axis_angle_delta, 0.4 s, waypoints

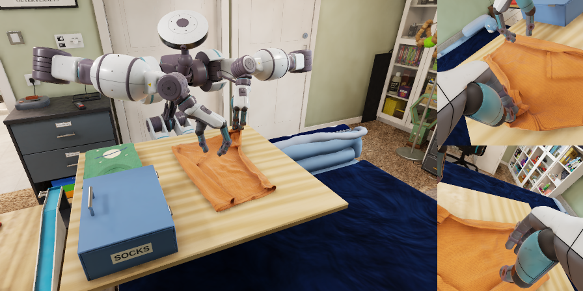R 748 -183 965, 3 0 -100, 73 68 2, 34, tips 21 31 153, 30 86 154, 6 85 154. L 598 20 948, -10 -8 -99, -90 43 5, 0, tips 19 -52 154, 29 -61 154, 6 -64 155. Base. Camera 1467 -595 1407, -76 46 -46, 53 85 -2

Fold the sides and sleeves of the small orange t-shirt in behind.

right position: -6.2 1.8 -0.6; rotation: 0.25 -0.11 -0.96 3.9; gripper: 3.5; thumb: 0.0 0.0 0.0; index: 0.0 0.1 0.0; middle: 0.0 0.0 0.0
left position: 0.0 0.0 0.0; rotation: 0.75 -0.65 -0.05 0.1; gripper: 0.0; thumb: 0.6 -3.1 -1.3; index: -0.1 1.9 -0.8; middle: 0.1 1.0 -0.6
